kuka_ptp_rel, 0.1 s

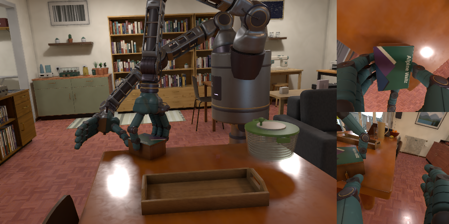R joints 10 109 19 28 42 61 -50, 844 230 56, 8 96 -27, 98 -3 19, 202, tips 0 -119 232, 37 117 234, 0 117 235, -37 117 234. L joints -14 65 -39 107 61 12 151, 643 324 56, 10 7 -99, 82 56 13, 96, tips 0 67 231, 37 -57 234, 0 -57 234, -37 -57 234. Torso joints 240. Camera 788 1448 466, -21 -95 -23, -97 23 -4

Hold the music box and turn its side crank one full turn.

R: PTP_REL {A1 0.53, A2 -0.25, A3 0.06, A4 1.20, A5 0.02, A6 -0.45, A7 -0.81}
L: GRIP(80.9)
